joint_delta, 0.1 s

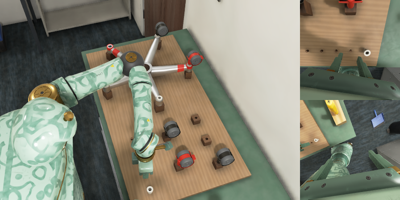R joints 122 60 -71 131 -112 141 -156, 332 -244 306, 0 0 -100, 0 -100 0, 110. L joints 108 25 -104 121 118 -93 118, 391 71 87, 0 1 -100, -7 -100 -1, 44. Torso joints 254. Base. Camera 324 -441 1189, 10 60 -80, 99 -15 1

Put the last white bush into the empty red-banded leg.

R500500501500501500501500 L489414507430500503508500 B500500500
